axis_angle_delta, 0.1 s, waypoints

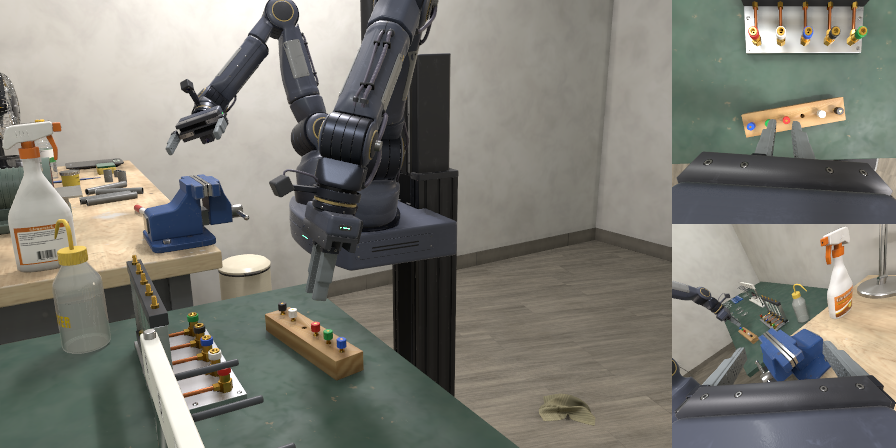R 402 -44 276, 33 88 -34, 86 -42 -27, 110. L 299 547 107, 26 0 -97, 1 -100 0, 22. Camera 524 1306 411, -31 -92 -25, -94 33 -4

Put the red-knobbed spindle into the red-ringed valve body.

right position: 0.0 0.0 0.0; rotation: 0.53 -0.85 -0.01 0.1
left position: 0.1 -0.5 -3.3; rotation: 0.13 -0.98 -0.13 0.3
